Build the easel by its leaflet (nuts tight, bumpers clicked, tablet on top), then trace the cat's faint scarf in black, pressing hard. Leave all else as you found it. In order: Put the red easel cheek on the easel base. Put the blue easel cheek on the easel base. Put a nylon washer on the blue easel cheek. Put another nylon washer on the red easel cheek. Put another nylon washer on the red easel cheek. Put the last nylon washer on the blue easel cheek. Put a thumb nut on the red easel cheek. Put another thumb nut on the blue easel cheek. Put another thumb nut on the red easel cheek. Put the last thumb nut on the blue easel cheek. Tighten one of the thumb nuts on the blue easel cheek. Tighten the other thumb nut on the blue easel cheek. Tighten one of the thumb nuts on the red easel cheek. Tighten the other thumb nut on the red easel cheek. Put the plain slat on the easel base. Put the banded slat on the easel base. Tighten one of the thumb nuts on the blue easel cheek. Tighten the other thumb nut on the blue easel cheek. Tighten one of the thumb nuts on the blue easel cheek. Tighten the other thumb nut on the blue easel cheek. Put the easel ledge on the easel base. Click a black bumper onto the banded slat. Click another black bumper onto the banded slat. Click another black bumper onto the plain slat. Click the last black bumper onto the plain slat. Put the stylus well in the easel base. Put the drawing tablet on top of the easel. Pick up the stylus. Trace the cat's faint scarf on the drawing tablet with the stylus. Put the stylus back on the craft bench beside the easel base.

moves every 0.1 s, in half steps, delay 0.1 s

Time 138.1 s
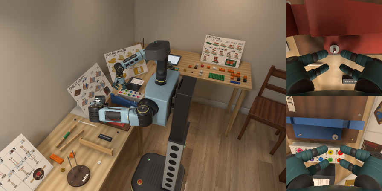C539 R456774601499600499403499524025t519479609i519520609m481520609r481480609e526692623 L428795530500600500593501462025t519521609i519479609m481480609r481521609e439707461

R524502438500412500500 L454456413500574500500e491466423
R522502442500412500500 L452466413500580498500
R522502444500412500500 L456476417498582498500
R521500448500412500500 L457478423498582500500
R521500448500412500500 L459480424498582500500
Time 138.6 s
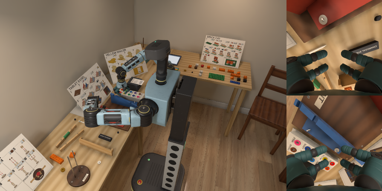C539 R462775587499600499411499455027t519478609i519521609m481521609r481479609e524692622 L418785512500600501558501419027t519521609i519478609m481479609r481521609e437700442

R521502450500414500500e483496492 L459478426498580500500
R521502448500414498500e481494492 L459478424498580500500e507486448
R521502450500412498500e477494490 L457478423500580502500
R521502448500412498500e479496492 L456478419500582502500
R521502448500412500500e477496490 L454476417500582502500
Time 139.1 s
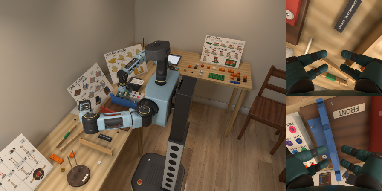C539 R465775577500600500450500413027t519478609i519521609m481521609r481479609e521691621 L410781498500600501509501400027t519521609i519478609m481479609r481521609e439698432

R524502444500412500500e473496487 L452476411498578500500
R526502440500412500500e468496483 L452476413498570500500
R528502434500412500500 L466482436498548500500
R527504432500418500500
R521502450498442500500
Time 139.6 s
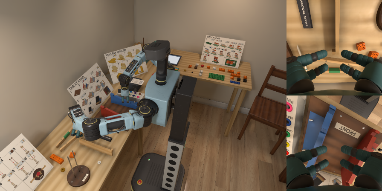C539 R471776563500600500520500402027t519478609i519521609m481521609r481479609e514690618 L399776480500600501455501411027t519521609i519478609m481479609r481521609e442696421

R513502473498470500500
hold
hold
L502498500
hold
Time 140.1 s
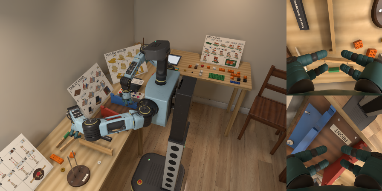C539 R473776558500600500538500408027t519478609i519521609m481521609r481479609e512691617 L399776479500600500454500411027t519521609i519478609m481479609r481521609e442696421

hold
hold
R502498502 L502498502
hold
R502500502
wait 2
B500502500
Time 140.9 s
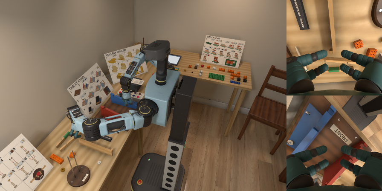C539 R472776559500600500538500408027t519478609i519521609m481521609r481479609e513691617 L399776480500600500454500411027t519521609i519478609m481479609r481521609e442696421

R502498500 B502510500
B504521500
B506533500
B508543500
B509552499
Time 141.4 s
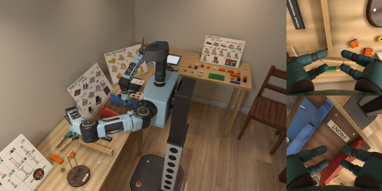C539 R469776553500600499538499408027t519478609i519521609m481521609r481479609e509691610 L395776474500600500454500411027t519521609i519478609m481479609r481521609e438696415

B511559499
B511563499
B512565500
B512565499
B512564499
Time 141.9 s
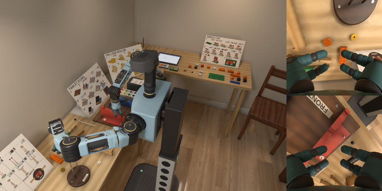C539 R453776527500600499538500407027t519478609i519521609m481521609r481479609e493691584 L379776448500600500454500411027t519521609i519478609m481479609r481521609e423696389

B510560499
B509553500
B508544500
B507534500
B504524500
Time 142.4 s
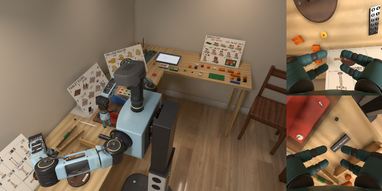C539 R437776499500600500538500407027t519478609i519521609m481521609r481479609e477691557 L363776420500600500453501412027t519521609i519478609m481479609r481521609e406696362

B502512500
hold
hold
hold
hold
